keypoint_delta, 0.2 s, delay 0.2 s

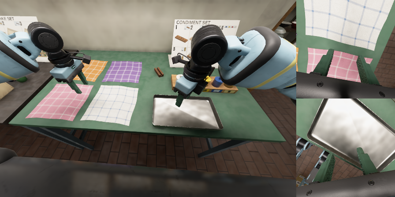R 139 315 240, 1 100 0, 73 -1 69, 48. L -312 332 330, 0 100 -1, -11 -1 -99, 51. Base. Head 4 52. Camera 457, 0 79 61, 100 0 0

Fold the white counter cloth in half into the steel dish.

R417505529510500491486500511 L513518506499501502501500502 B500500500
